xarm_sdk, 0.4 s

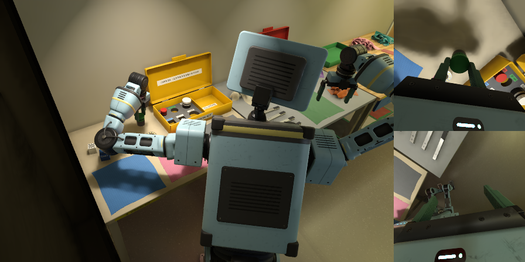R 359 -345 1112, 0 0 -100, 0 -100 0, 110. L 370 539 906, 3 8 -100, 92 -38 0, 43. Base. Camera -641 172 1742, 74 5 -67, 10 -99 4
right.set_servo_cartesian([359.1, -345.3, 1111.6, 180.0, -0.1, 0.0])
right.set_gripper_position(850)
left.set_servo_cartesian([369.7, 538.6, 906.4, -179.9, -4.8, 67.6])
left.set_gripper_position(331)
base.move(0.0, 0.0, 0.0)

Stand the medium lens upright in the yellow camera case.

right.set_servo_cartesian([359.1, -345.5, 1111.0, 180.0, -0.1, 0.0])
left.set_servo_cartesian([401.8, 509.8, 943.1, -179.7, -4.9, 67.6])
left.set_gripper_position(254)
base.move(-0.1, 0.0, 0.0)
